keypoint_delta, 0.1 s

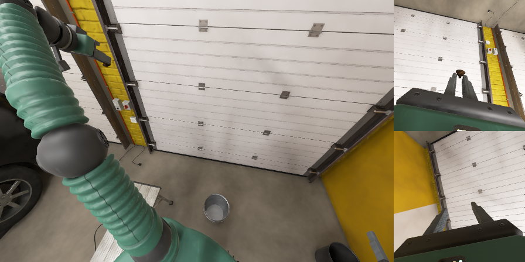R 689 664 94, 41 21 89, -91 1 42, 68. L -345 193 575, 7 61 79, -98 -12 18, 16. Base. Head 43 45. Camera 1970, 0 71 71, 100 0 0

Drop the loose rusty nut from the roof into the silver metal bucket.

R499500498501499500501499500 L499499497505501501496500502 B552513488 E500500
